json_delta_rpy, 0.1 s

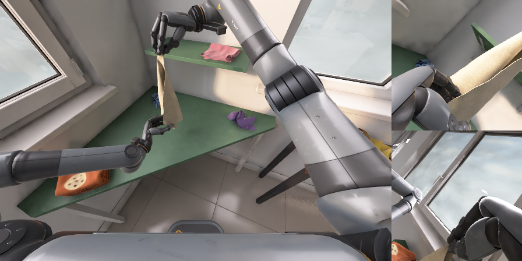R 586 115 1239, -27 60 -76, -30 69 65, 0, tips 15 39 124, 23 47 124, 6 49 126, -13 47 121. L 531 126 965, 53 -84 -8, -84 -54 1, 34, tips 17 -21 124, 26 -71 125, 6 -72 125, -15 -72 121. Base. Head 0 50. Camera 127 0 1396, 64 0 -77, 0 -100 0

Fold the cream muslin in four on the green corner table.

{"left": {"grip": 0.33, "thumb": {"thumb_x": 0.0, "thumb_y": -2.2, "thumb_z": 0.2}, "index": {"index_x": -0.1, "index_y": 2.0, "index_z": 0.0}, "middle": {"middle_x": 0.0, "middle_y": 2.0, "middle_z": 0.0}, "ring": {"ring_x": 0.0, "ring_y": 2.7, "ring_z": -0.4}}}
